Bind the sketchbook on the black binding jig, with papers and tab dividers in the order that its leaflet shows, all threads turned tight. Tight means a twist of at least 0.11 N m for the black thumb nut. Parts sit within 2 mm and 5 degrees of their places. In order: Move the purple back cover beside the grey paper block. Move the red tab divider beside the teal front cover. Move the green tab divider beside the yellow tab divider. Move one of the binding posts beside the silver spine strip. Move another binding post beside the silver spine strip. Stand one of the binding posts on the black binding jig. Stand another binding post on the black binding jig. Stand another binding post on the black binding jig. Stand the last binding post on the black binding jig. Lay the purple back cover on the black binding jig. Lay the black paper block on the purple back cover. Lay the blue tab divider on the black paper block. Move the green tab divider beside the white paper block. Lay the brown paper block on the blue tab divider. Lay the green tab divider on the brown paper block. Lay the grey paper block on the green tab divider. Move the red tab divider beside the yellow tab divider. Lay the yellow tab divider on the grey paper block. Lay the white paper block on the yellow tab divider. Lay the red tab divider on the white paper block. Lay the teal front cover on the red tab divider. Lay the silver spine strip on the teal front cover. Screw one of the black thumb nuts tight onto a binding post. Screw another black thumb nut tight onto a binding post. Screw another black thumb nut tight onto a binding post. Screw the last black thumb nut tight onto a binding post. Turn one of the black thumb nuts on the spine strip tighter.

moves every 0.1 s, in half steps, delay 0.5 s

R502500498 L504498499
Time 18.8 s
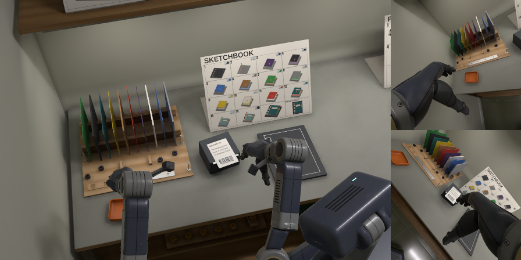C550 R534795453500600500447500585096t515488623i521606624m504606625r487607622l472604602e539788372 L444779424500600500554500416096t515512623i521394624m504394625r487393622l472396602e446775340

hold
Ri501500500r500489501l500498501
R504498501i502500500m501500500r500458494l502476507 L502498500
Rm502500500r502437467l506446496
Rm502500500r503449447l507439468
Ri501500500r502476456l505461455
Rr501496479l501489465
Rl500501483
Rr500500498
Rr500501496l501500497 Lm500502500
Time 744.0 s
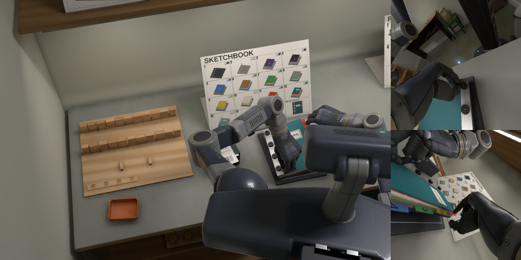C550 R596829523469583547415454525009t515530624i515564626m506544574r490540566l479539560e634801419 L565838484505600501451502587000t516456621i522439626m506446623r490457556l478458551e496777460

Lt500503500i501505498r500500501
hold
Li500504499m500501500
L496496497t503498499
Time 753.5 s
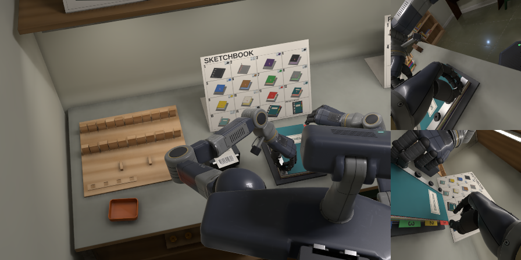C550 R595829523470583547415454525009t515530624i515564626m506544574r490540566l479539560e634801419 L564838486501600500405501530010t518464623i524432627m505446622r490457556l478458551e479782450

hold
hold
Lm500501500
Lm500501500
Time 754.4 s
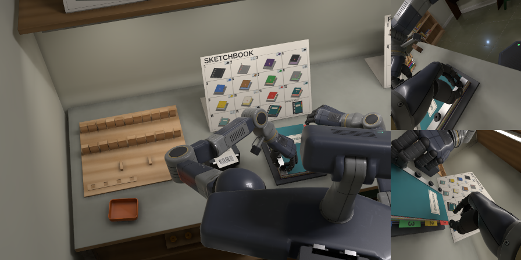C550 R595829523470583547415455525009t515530624i515564626m506544574r490540566l479539560e634801419 L564838486501600500405501530017t517467623i523429627m505441622r490457556l478458551e479781450

L499462508500488502500t498505501i500502499r500501503
L499472520500478502500i500502499r500501505l500500502
L497486530502468500500l500500502e492490501
L495494534502464500500r500500504e490492498
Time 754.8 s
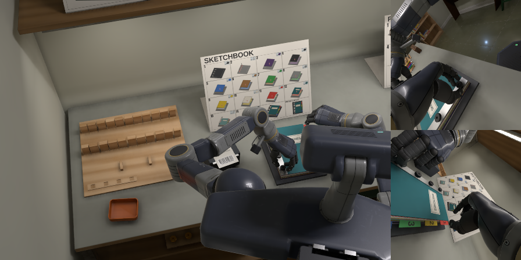C550 R595829523470583547415455525009t515530624i515564626m506544574r490540566l479539560e634801419 L563836485499600500405499533022t517470624i523428627m505437623r490459558l478460552e479780451

L495494534500464500500l500500502e494494499
L497492534500464500500r500500501e496494499
L497492532502464500500r500500501l500500502e496494499
L497492532502464500500e496492501
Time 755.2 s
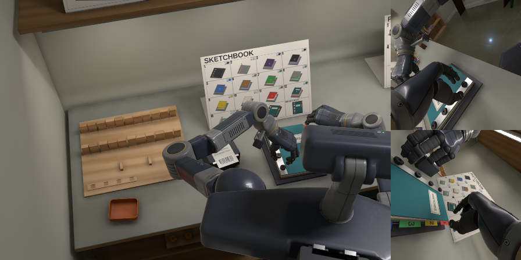C550 R595829523470583547415454525009t515530624i515564626m506544574r490540566l479539560e634801419 L563830489498600500401498517029t515475625i523431625m506432625r490460564l478461556e477777451

L495492530502466500500l501500501
L496494524502472500500
L499494516502480500500
L501496508500490500500
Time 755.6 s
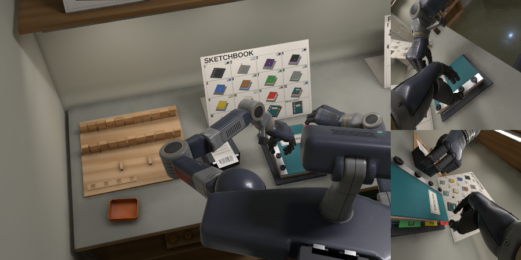C550 R595829523470583547415455525009t515530624i515564626m506544574r490540566l479539560e634801419 L562829497498600499401498489029t515475625i523431625m506432625r490460566l478461558e475776450

hold
hold
hold
hold
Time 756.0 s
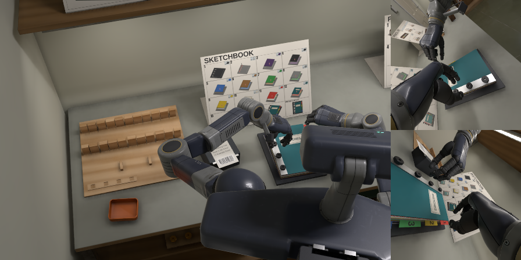C550 R595829523470583547415455525009t515530624i515564626m506544574r490540566l479539560e634801419 L561828503498600500405498468029t515475625i523431625m506432625r490460566l479461559e474774451

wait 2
Le509526493
Le519552485
Le527564480
Le533562481
Le535558481
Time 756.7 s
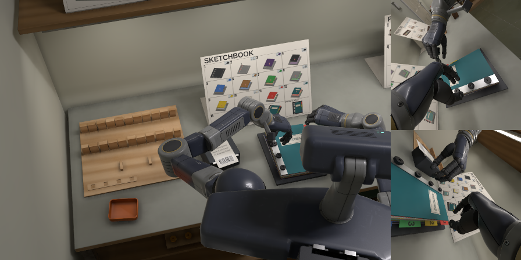C550 R595829523470583547415455525009t515530624i515564626m506544574r490540566l479539560e634801419 L561828503498600499406498467029t515475625i523431625m506432625r490460566l479461559e475774451

Le539554482
Le543550483
L500498498502500502500e545544483
Le534530489
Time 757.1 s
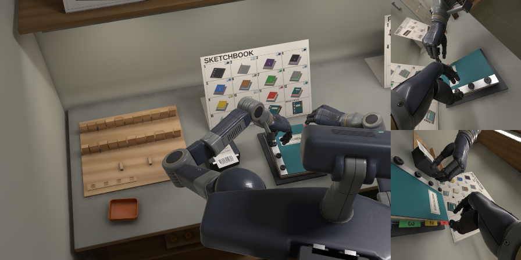C550 R595829523470583547415455525009t515530624i515564626m506544574r490540566l479539560e634801419 L561828503498600499406498467029t515475625i523431625m506432625r490460566l479461559e480787446

L501500496
hold
hold
L498500510500494500500t500499500i500501500m500501500
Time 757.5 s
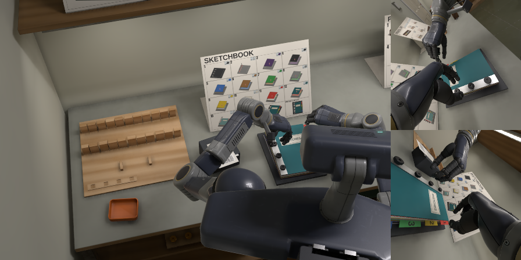C550 R595829523470583547415455525009t515530624i515564626m506544574r490540566l479539560e634801419 L561828503498600500406498467029t515475625i523431625m506432625r490460566l479461559e488798442

L497502522500488498500
L495502532500482498500
L492504539500478498500
L491506543500476500500
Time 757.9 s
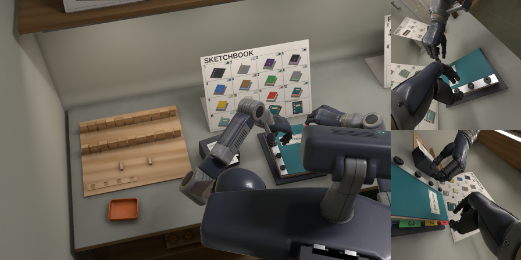C550 R595829523470583547415455525009t515530624i515564626m506544574r490540566l479539560e634801419 L561828503498600500406498467029t515475625i523431625m506432625r490460566l479461559e490800441

L491506541500474500500
L491504541502474498500
L491504541502478498500
L495504534502482498500
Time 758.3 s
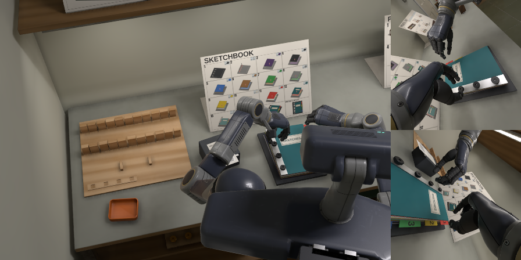C550 R595829523470583547415455525009t515530624i515564626m506544574r490540566l479539560e634801419 L560829510499600499411499455027t515474625i523432625m506432625r490460566l479461559e491799442

L496502526502486498500
L498500512502492500500
hold
hold
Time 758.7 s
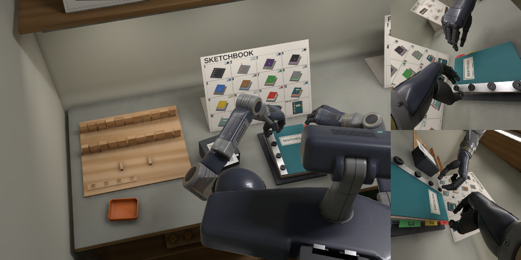C550 R595829523470583547415455525009t515530624i515564626m506544574r490540566l479539560e634801419 L558830520500600499420499440027t515474625i523432625m506432625r490460566l479461559e493798445

L501500496500500500500
hold
L500498498
hold
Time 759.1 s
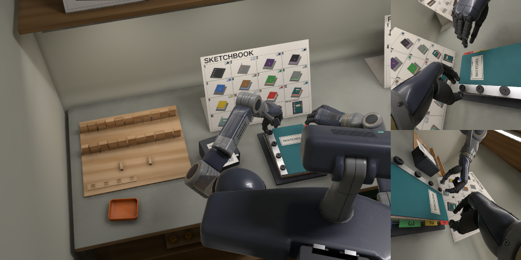C550 R595829523470583547415455525009t515530624i515564626m506544574r490540566l479539560e634801419 L557831524500600500425500434027t515474625i523432625m506432625r490460566l479461559e494797446

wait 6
L499504496
L499512496
L500520498
L500522498
L500520498
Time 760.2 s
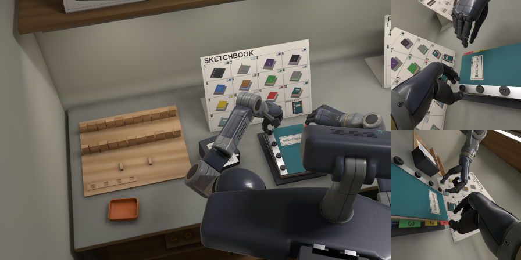C550 R595829523470583547415454525009t515530624i515564626m506544574r490540566l479539560e634801419 L557831524500600500425500434027t515474625i523432625m506432625r490460566l479461559e494797446

L500516498
hold
hold
hold
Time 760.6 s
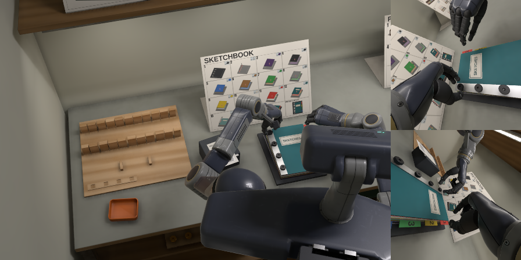C550 R595829523470583547415455525009t515530624i515564626m506544574r490540566l479539560e634801419 L557835524500600500425500434027t515474625i523432625m506432625r490460566l479461559e495799445

Lt500494500i500504500m500505500
hold
Li500504500m500505500
Lt500495500i500504500m500505500
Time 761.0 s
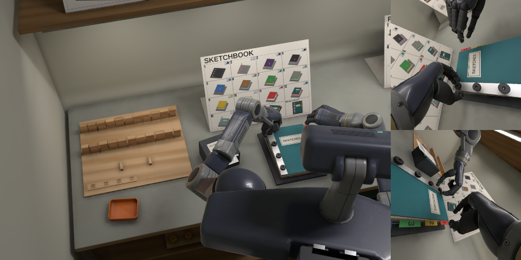C550 R595829523470583547415455525009t515530624i515564626m506544574r490540566l479539560e634801419 L557837524500600500425500434027t515474625i523432625m506433625r490460566l479461559e495799444

Li500504501m500501500
Lt500499499i500502500m500501499
L498500498t500495498m500503498r500500499
Lt501490497i500503498m500506498r500500497l500500498
Lt501491498
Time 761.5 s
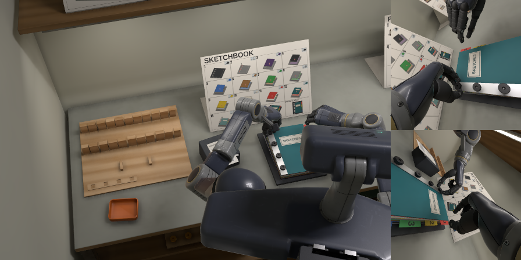C550 R595829523470583547415454525009t515530624i515564626m506544574r490540566l479539560e634801419 L557837524500600500425500434016t515468625i523437625m506438626r490460566l479461559e495799444

Lr500500497l501500497
Li499503499r500500497
Lr500500497l501499498
Lr500500497l500500498
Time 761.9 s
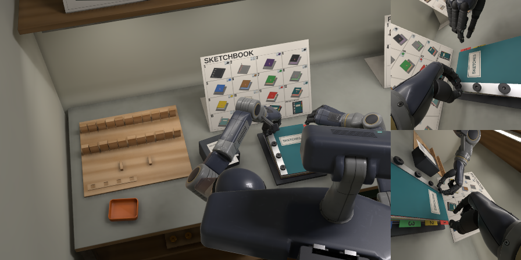C550 R595829523470583547415454525009t515530624i515564626m506544574r490540566l479539560e634801419 L557837524500600500425500434014t515467624i524438625m507438625r490460565l479461559e495799444

hold
Lr500500497l500500498
L500500498
hold
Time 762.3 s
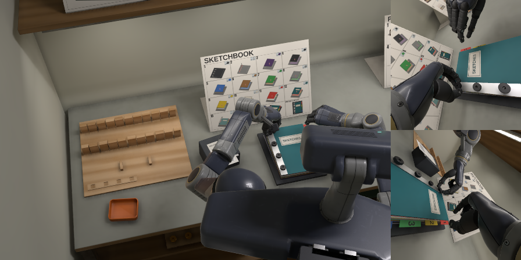C550 R595829523470583547415454525009t515530624i515564626m506544574r490540566l479539560e634801419 L557837524500600500425500434013t516467624i524438625m507439625r490460561l479460555e495799444

L498500498r500499498l500499498
hold
L498502498
L498502498m499504498r499499499l500499499
L496502497
L496504497t500490497i499504499m500505498r499498499
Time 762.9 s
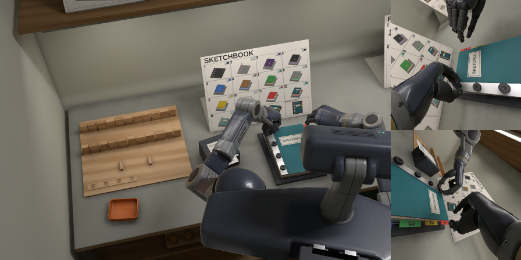C550 R595829523470583547415454525009t515530624i515564626m506544574r490540566l479539560e634801419 L557837524500600500425500434013t516467624i523438625m507439625r490460558l479460553e495799444

L498504498t500489496i499505498m500505498
L500504498
hold
hold
L501504496
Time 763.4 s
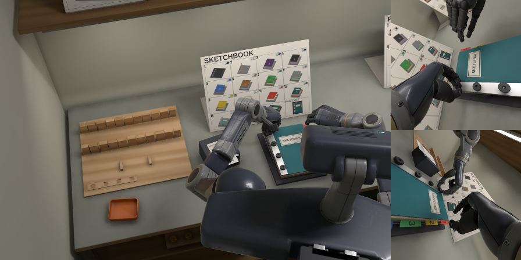C550 R595829523470583547415454525009t515530624i515564626m506544574r490540566l479539560e634801419 L556837524500600500425500434013t516466624i523438625m506439625r490459556l478459551e495800444

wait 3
L500502498
hold
L500502500
Le499492508
L500502500
